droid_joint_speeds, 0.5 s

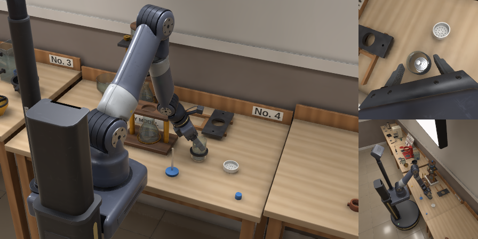R joints 15 48 114 -113 22 -32, 451 -184 821, 33 -45 -83, -80 -60 1, 80. Torso joints 512. Base. Camera -970 -592 1878, 79 27 -55, 35 -94 4

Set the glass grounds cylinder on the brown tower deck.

[0.03, 0.07, -0.04, -0.09, 0.00, 0.07, 0.28, 0.000, 0.000, 0.000, 0.000]
